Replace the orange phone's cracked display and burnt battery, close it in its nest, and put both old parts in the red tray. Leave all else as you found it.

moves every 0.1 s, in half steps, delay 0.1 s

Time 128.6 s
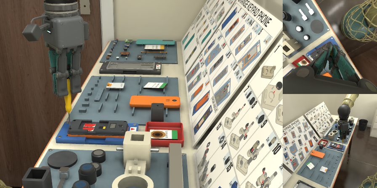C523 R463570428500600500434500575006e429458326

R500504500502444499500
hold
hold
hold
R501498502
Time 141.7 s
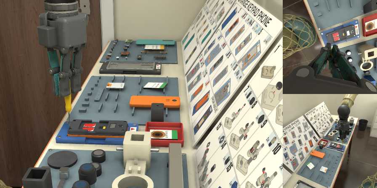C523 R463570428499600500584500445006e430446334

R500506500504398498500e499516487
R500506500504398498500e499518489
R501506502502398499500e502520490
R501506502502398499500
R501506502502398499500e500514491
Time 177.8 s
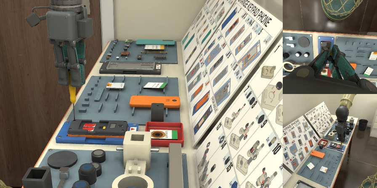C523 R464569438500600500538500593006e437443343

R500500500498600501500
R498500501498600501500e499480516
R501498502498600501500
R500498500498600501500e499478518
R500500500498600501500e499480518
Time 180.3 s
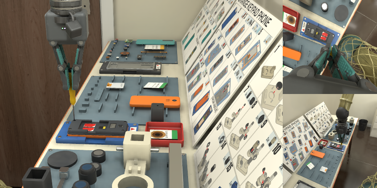C523 R463570438500600500400500493006e433407389

hold
R500506500502450499500e508524456
R501506502502402499500
R500506500503388501500e512550413
R502506499503388501500
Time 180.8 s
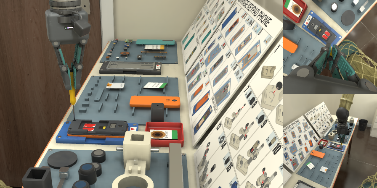C523 R463570438500600499409500459006e434411382

R500506500503390501500e510552422
R501506502503392501500
R500506500503394501500e506546442
R500506500503394501500
R500506500503392501500e507542453
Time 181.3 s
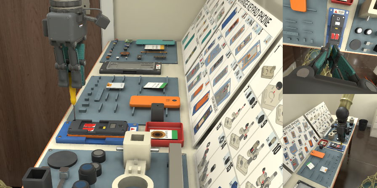C523 R464570438500600499488499401006e436422364

R500506500503392501500
R500506500503394501500e504538461
R500506500503394501500
R500506500503394501500e504534470
R498506501501396502500e506534471
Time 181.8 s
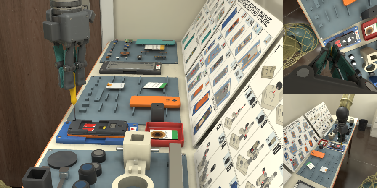C523 R464570438501600500577500436006e437431354

R498506501500398500500
R500506500503398501500e503528477
R500506500503398501500e503532477
R500506500503398501500
R500506500502398499500e504526480
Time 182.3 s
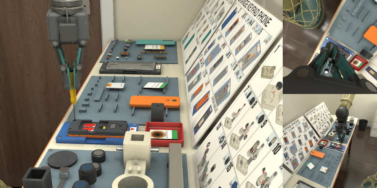C523 R464570438500600500596500527006e437438348

R500506500502398499500
R500506500502398499500e501524484
R500506500502398499500
R500506500502398499500e502522486
R500506500502398499500
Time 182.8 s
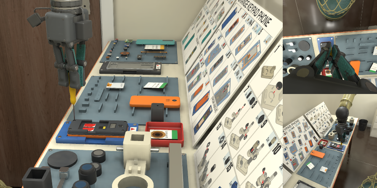C523 R464570438500600500533500594006e437443344

R500506500502398499500e502522486
R502506499502398499500
R502506499503398501500e502524486
R502506499502398499500
R500506500502404499500e502518490
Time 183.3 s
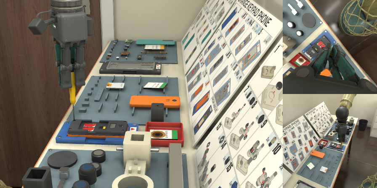C523 R464570438499600500442500581006e438448340

R500506500502440499500
hold
hold
hold
hold
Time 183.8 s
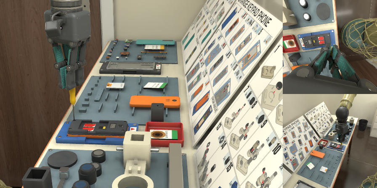C523 R464570438500600500412500548006e437449339

R500500500
R500494500500506500500
R500494500500542500500
R501496502500580500500e497486508
R501498502497596499500e500488509
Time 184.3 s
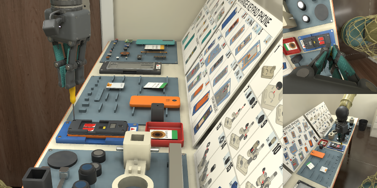C523 R464569438500600500420500559006e437448339

R500498500497600499500
R500500500498600501500e501484511
R499500503498598501500
R501500502498598501500e501484513
R501498502499600498500
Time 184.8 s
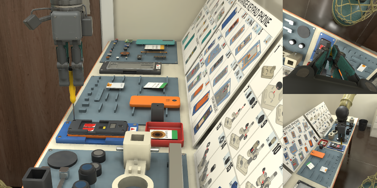C523 R464569438500600500500500600006e437444343

R500500500499602498500e497480512
R497500499498600501500e499484512
R500500500498600501500
R501498502498600501500e499478518
R501498502498600501500
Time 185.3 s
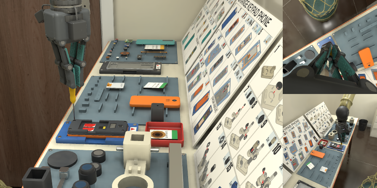C523 R464569438500600500582500557006e437438347

R500500500498600501500e498478521
R500500500498600501500e498478519
R500500500497600499500e498476521
R500498500497602499500
R499498503500604500500e498470529
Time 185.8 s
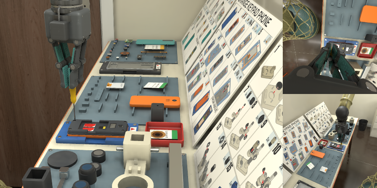C523 R464569438500600500594500466006e436432352

R499498503500604500500e498470529
R499500498498604501500e497468537
R500500500498604501500e496466539
R498500501498604501500e496466544
R500498500498606501500e495462551
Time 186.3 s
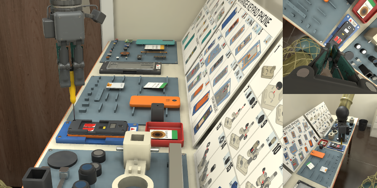C523 R464569438500600500523500403006e435423362

R500498500498608501500e496460557
R500498500497610499500e494458564
R499500503497612499500
R499500503500614500500e489456582
R498498501500614500500e488458583
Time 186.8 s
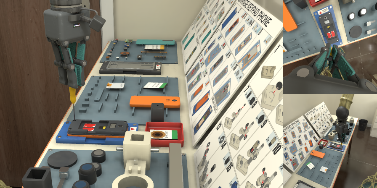C523 R464569438500600499428500431006e434412379

R500498500498600501500e489466576
R500500500498556501500
R500504500500516500500
R500508500
R500508500e507504506
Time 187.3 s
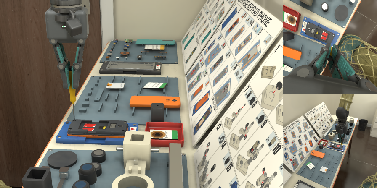C523 R463570438499600500400499493006e432405394

Re504502505
Re504502505
Re503504501
R500506500
hold
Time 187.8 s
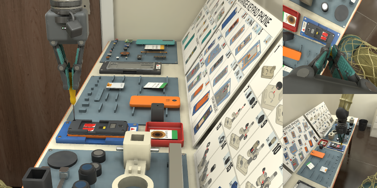C523 R463570438499600500400499493006e433405395

hold
R498506501500450500500e510518465
R498506501500402500500e515536423
R500506500503386501500
R502506499504384500500e514554401
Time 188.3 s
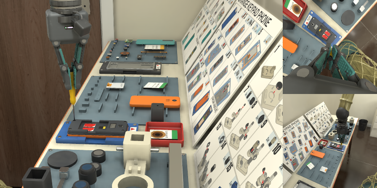C523 R463570438500600498409500459006e434408388

R500506500503386501500
R500506500503388501500e510552422
R501506502503390501500
R500506500503392501500e507548439
R500506500503392501500
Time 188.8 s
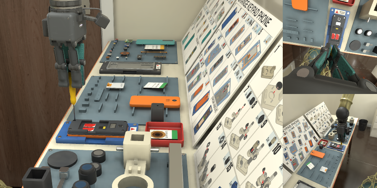C523 R464570438501600499492499400006e436420368

R500506500503392501500e505544449
R500506500503394501500
R500506500503394501500e506538464
R500506500503394501500e506538464
R501506502503396501500e505536467
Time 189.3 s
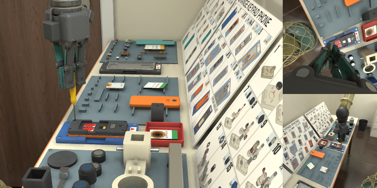C523 R464570438501600500580499439006e437429356

R500506500503398501500
R500506500502398499500e503530474
R498506501502398499500
R500506500502398499500e504528480
R500506500501398502500
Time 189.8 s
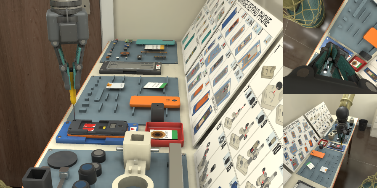C523 R464570438500600500595500531006e437436349

R500506500502398499500e502528481
R500506500502398499500
R500506500502398499500e502526481
R500506500502398499500
R500506500502398499500e502522486
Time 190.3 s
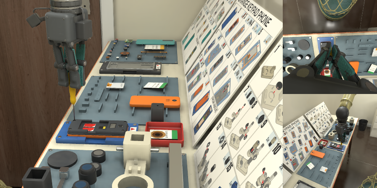C523 R464570438500600500529500596006e437442344

R502506499503398501500
R502506499503398501500e501524484
R500506500502398499500
R500506500502398499500e501520488
R501506502502412499500
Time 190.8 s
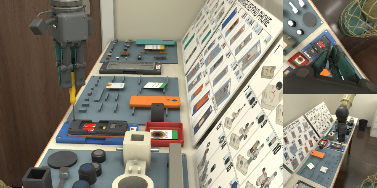C523 R464570438499600500439500579006e437446341

R501506502502450499500
R502506499502482499500
hold
hold
hold
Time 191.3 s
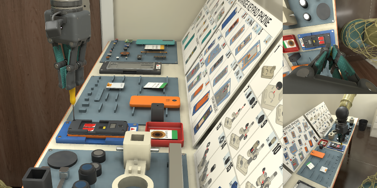C523 R464570438499600500412500547006e437448340

hold
R501500502
R501496502
R504496498
R507496497
R512498497
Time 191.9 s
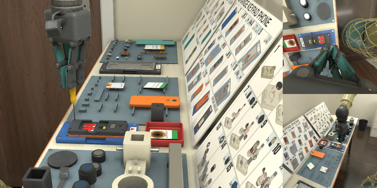C523 R464569438500600500412500547006e437448340

R513496499500508500500
R512490501498546501500e500492504
R512484503498586501500e497484508
R520480504497604499500e498476514
R528480507497610499500e500472520
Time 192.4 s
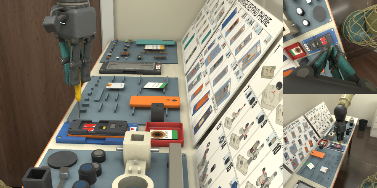C523 R467567437499600500433500574006e436446340

R537480509498612501500e504470527
R544482510500612500500e504466533
R551484510499610498500e508468536
R555484510497610499500e510470541
R559486513498612501500e514470549
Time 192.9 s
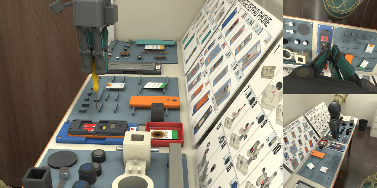C523 R478562439500600500532500595006e437438348

R561490514498614501500e515470552
R563494513497612499500e518470558
R563498513497610499500e518472562
R560502512499612498500e518472567
R558504511499612498500e517472569
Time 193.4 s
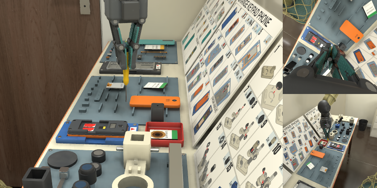C523 R495560443499600500598501518006e442430363

R553504511497612499500e515472575
R546504509497612499500e514474577
R539504508499612498500
R534506506499612498500
R524508504498610501500e502474581
